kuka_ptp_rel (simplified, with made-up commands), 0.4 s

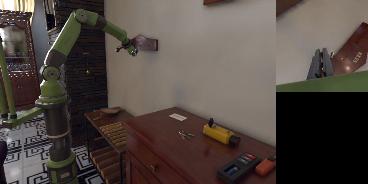R joints -50 27 86 52 33 -38, 308 526 1147, 13 82 -56, -61 51 60, 8. Camera 605 -741 1216, -20 94 -26, 98 20 1

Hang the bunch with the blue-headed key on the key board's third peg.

PTP_REL {A1 -0.72, A2 1.36, A3 -3.14, A4 -2.52, A5 2.44, A6 -2.21}
GRIP(0.4)
